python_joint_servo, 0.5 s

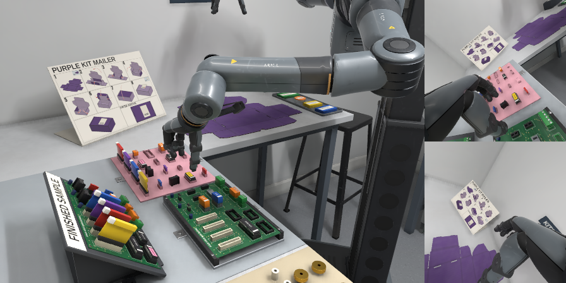R joints 49 74 -18 116 -110 93 -136, 507 -196 1239, 0 0 -100, 100 0 0, 96, tips 17 -13 122, 29 106 123, 6 107 125, -18 107 121. L joints -21 68 15 100 101 -59 -51, 438 497 954, 5 -6 -100, -77 63 -7, 55, tips 16 -11 124, 27 -82 124, 6 -83 124, -13 -40 67. Torso joints 754. Base. Camera 159 1225 1342, 26 -88 -41, -96 -28 0
right.servo_j([0.863, 1.291, -0.305, 2.030, -1.913, 1.626, -2.378])
right.gripper.move(0.096)
right.move_thumb(0.017, -0.013, 0.122)
right.move_index(0.029, 0.106, 0.123)
right.move_middle(0.006, 0.107, 0.125)
right.move_ring(-0.018, 0.107, 0.121)
left.servo_j([-0.374, 1.182, 0.265, 1.750, 1.761, -1.025, -0.887])
left.gripper.move(0.055)
left.move_thumb(0.016, -0.011, 0.124)
left.move_index(0.027, -0.082, 0.124)
left.move_middle(0.006, -0.083, 0.124)
left.move_ring(-0.013, -0.040, 0.067)
torso.move(0.754)
base.move(0.000, 0.000, 0.000)

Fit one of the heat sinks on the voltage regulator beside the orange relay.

right.servo_j([0.862, 1.291, -0.305, 2.029, -1.912, 1.626, -2.379])
left.servo_j([-0.201, 1.156, 0.078, 1.723, 1.660, -0.941, -0.776])
left.gripper.move(0.056)
left.move_ring(-0.013, -0.040, 0.066)
